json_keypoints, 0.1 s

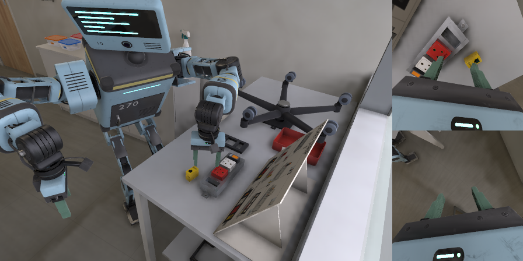R 556 -400 120, 0 -1 -100, 98 -18 0, 65. L 602 48 87, -1 0 -100, -60 -80 0, 65. Base. Camera 1112 -351 681, -67 46 -58, 55 83 2
{"right": {"points": [555.9, -399.6, 240.0, 514.4, -392.9, 119.9, 597.8, -407.7, 120.1]}, "left": {"points": [602.5, 48.0, 207.1, 576.4, 14.3, 87.2, 627.4, 81.9, 87.0]}, "base": [0.0, 0.0, 0.000]}

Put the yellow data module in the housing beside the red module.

{"right": {"points": [555.9, -399.6, 240.2, 514.4, -392.8, 120.1, 597.8, -407.7, 120.3]}, "left": {"points": [596.6, 42.4, 207.5, 560.9, 19.4, 87.5, 631.5, 66.2, 87.4]}}
